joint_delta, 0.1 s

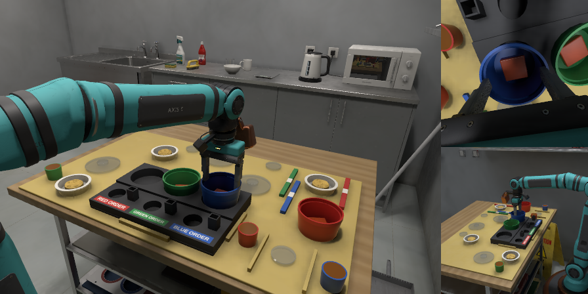R joints 18 -11 110 0 81 -11, 522 -145 107, 0 0 -100, 11 99 0, 85. Camera -148 -383 527, 86 31 -41, 35 -94 2

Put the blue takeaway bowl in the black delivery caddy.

R500501518500481500503
